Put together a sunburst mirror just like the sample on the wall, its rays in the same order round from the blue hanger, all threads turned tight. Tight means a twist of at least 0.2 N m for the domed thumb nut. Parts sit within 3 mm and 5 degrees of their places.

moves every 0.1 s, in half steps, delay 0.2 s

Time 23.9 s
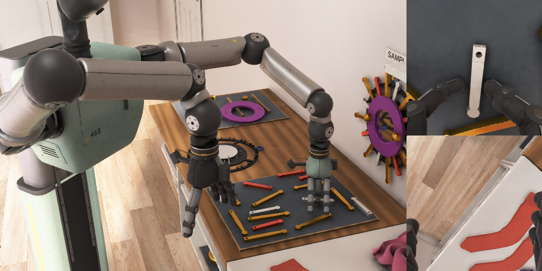C526 R490671500500600499557501582126t500425645i523574647m500574647r477574647e426577466 L576733605500600498518502598022t500521645i523397629m500481646r477397629e531625654

hold
Lt500501500
hold
hold
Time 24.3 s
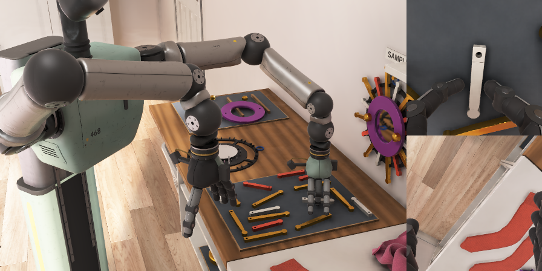C526 R490671500500600499557501582126t500425645i523574647m500574647r477574647e427577466 L576733605500600498518502598022t500520645i523397629m500481646r477397629e531625654

hold
Lt500500501m500501500
L498498502t500496500m500504500
hold
Lt500495500m500504500
Lt500495500m500505500
hold
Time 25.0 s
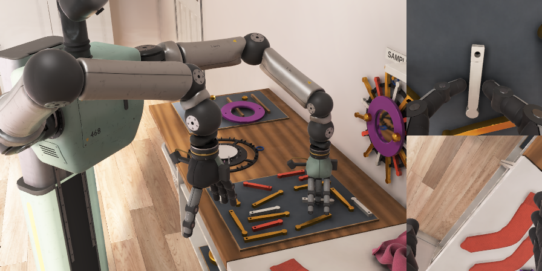C526 R490671500500600499557501582126t500425645i523574647m500574647r477574647e426577466 L576733606500600498518502598016t500518645i523397629m500484646r477397629e531625654

Lt500495500m500505500
Lt500498499m500503499
Lt500494498i500503503m500510496r500503503
Lt500490495i500505505m500517492r500505505
